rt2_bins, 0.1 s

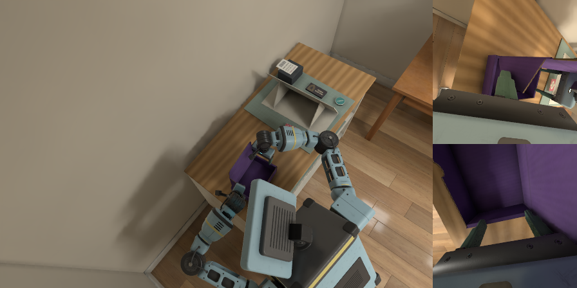R 550 -231 83, -1 8 -100, 98 20 0, 83. L 514 3 148, 44 -35 -83, 16 -88 45, 0. Base. Camera 122 207 1562, 41 -20 -89, -68 -72 -16

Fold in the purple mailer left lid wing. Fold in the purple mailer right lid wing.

0 128 128 128 128 128 128 61 131 118 128 139 116 133 255 128 128 128
